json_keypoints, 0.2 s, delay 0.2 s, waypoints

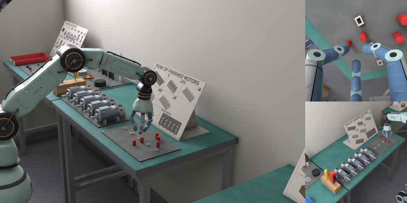R 538 -117 880, -14 0 -99, 51 -86 -7, 28, tips 0 -22 147, 19 11 147, -19 11 146. Base. Camera -421 -1660 1722, 52 78 -36, 83 -55 0
{"arm": {"points": [555.3, -116.7, 998.5, 525.8, -96.4, 881.5, 550.1, -137.2, 878.0], "thumb": [0.0, -22.3, 146.9], "index": [18.8, 10.6, 146.6], "middle": [-18.5, 10.8, 146.2]}, "base": [0.0, 0.0, 0.000]}

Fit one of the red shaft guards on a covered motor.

{"arm": {"points": [570.2, -113.6, 995.9, 541.3, -91.8, 879.0, 564.9, -133.5, 875.3], "thumb": [0.0, -22.4, 146.9], "index": [19.6, 11.0, 146.3], "middle": [-18.8, 11.1, 146.4]}, "base": [0.1, 0.1, 0.000]}
